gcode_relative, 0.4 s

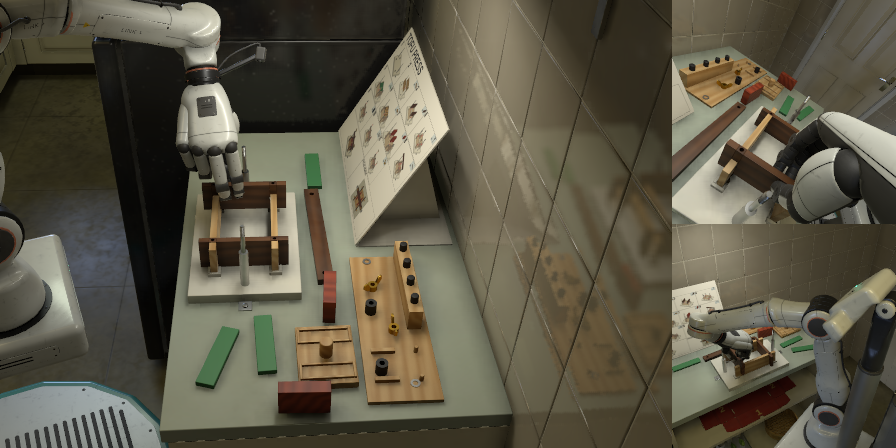R 507 14 98, 10 -4 -99, -29 -96 1, 6, tips 23 58 174, 33 86 177, 9 85 177, -14 61 79, -31 60 72. Base. Camera 176 -1131 950, 34 70 -62, 91 -41 3

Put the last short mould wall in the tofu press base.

G91 G1 X0.7 Y0.3 Z-0.2 A-0.6 B0.0 C-0.5 S0.0
